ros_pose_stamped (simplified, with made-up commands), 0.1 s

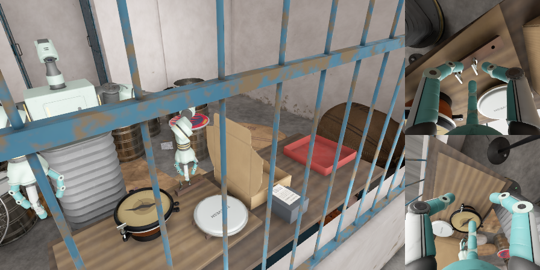R 611 -162 366, 0 -1 -100, -99 11 0, 74, tips 0 -45 146, 39 22 147, -39 22 147. L 444 384 109, -1 2 -100, 3 100 2, 41, tips 0 29 147, 25 -14 146, -24 -14 146. Base. Camera 1303 -79 822, -74 49 -46, 57 82 -6
right_pose: {position: {x: 0.6112, y: -0.1618, z: 0.3660}, orientation: {x: 0.668, y: -0.744, z: 0.003, w: 0.001}}
right_gripper: {position: 0.0736}
right_thumb: {thumb_x: 0.0000, thumb_y: -0.0449, thumb_z: 0.1464}
right_index: {index_x: 0.0388, index_y: 0.0223, index_z: 0.1467}
right_middle: {middle_x: -0.0388, middle_y: 0.0223, middle_z: 0.1467}
left_pose: {position: {x: 0.4438, y: 0.3838, z: 0.1088}, orientation: {x: -0.016, y: -1.000, z: -0.012, w: 0.007}}
left_gripper: {position: 0.0407}
left_thumb: {thumb_x: 0.0000, thumb_y: 0.0286, thumb_z: 0.1467}
left_index: {index_x: 0.0245, index_y: -0.0140, index_z: 0.1465}
left_middle: {middle_x: -0.0244, middle_y: -0.0142, middle_z: 0.1465}
base: {forward: 0.0000, left: 0.0000, turn_left: 0.000}

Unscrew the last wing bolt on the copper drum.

right_pose: {position: {x: 0.6112, y: -0.1620, z: 0.3660}, orientation: {x: 0.668, y: -0.744, z: 0.002, w: 0.000}}
right_gripper: {position: 0.0741}
right_thumb: {thumb_x: 0.0000, thumb_y: -0.0446, thumb_z: 0.1464}
right_index: {index_x: 0.0388, index_y: 0.0229, index_z: 0.1467}
right_middle: {middle_x: -0.0388, middle_y: 0.0229, middle_z: 0.1467}
left_pose: {position: {x: 0.4565, y: 0.3539, z: 0.1422}, orientation: {x: -0.082, y: -0.997, z: -0.013, w: 0.011}}
left_gripper: {position: 0.0415}
left_thumb: {thumb_x: 0.0000, thumb_y: 0.0288, thumb_z: 0.1460}
left_index: {index_x: 0.0244, index_y: -0.0140, index_z: 0.1464}
left_middle: {middle_x: -0.0249, middle_y: -0.0144, middle_z: 0.1464}
base: {forward: 0.0000, left: 0.0001, turn_left: 0.000}
